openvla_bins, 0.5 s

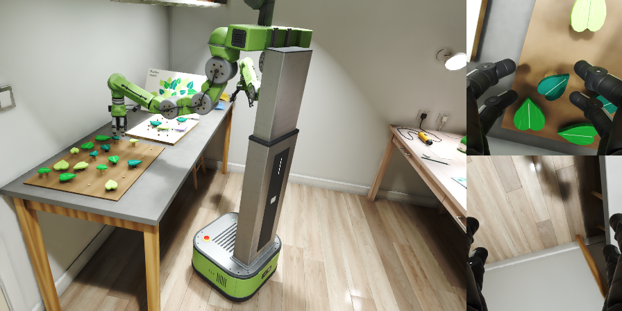R 57 -363 1993, -11 89 45, -90 -28 34, 126, tips 18 -74 147, 18 74 147, -18 74 147, -18 -74 147. L -589 -129 1521, -11 88 46, 15 47 -87, 58, tips 19 37 146, 18 -37 147, -18 -37 146, -18 37 146. Base. Camera 714, 10 -89 -45

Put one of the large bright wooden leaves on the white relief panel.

124 128 127 128 128 127 255 128 128 128 128 128 128 128 128 128 128 128 128 124 130 129 128 128 127 118 128 128 128 128 128 128 128 128 128 128 128 128 191 180 127
